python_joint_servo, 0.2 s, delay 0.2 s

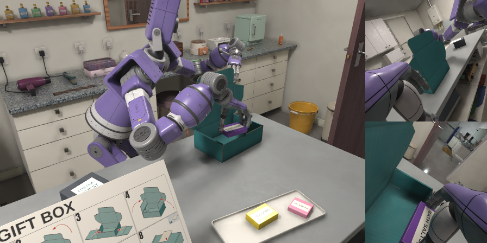R joints 72 62 -20 126 80 -84 7, 454 -215 955, -1 -1 -100, 75 66 -1, 88, tips 16 -5 124, 21 97 126, 4 98 125, -13 96 121. L joints 68 52 -8 106 118 -94 -39, 420 199 998, -11 -38 -92, -10 92 -37, 51, tips 15 -14 125, 21 -80 125, 4 -80 125, -13 -80 122. Torso joints 348. Base. Camera 467 -1228 1467, -18 88 -44, 98 19 -3
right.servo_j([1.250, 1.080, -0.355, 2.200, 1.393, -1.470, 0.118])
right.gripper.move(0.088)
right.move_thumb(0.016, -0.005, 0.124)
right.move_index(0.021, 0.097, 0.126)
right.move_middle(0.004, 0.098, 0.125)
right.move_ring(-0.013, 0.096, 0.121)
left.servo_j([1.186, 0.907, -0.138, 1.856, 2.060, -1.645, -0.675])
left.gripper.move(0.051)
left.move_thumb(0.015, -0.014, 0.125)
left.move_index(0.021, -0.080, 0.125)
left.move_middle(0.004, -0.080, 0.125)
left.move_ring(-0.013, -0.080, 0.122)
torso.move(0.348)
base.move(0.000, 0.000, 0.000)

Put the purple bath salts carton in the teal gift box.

right.servo_j([1.362, 0.919, -0.475, 2.225, 1.348, -1.537, 0.151])
right.gripper.move(0.073)
right.move_thumb(0.015, 0.006, 0.126)
right.move_index(0.021, 0.091, 0.127)
right.move_middle(0.004, 0.095, 0.125)
right.move_ring(-0.013, 0.093, 0.122)
left.servo_j([1.184, 0.907, -0.137, 1.857, 2.061, -1.644, -0.675])
left.move_thumb(0.015, -0.014, 0.124)
left.move_middle(0.004, -0.081, 0.125)
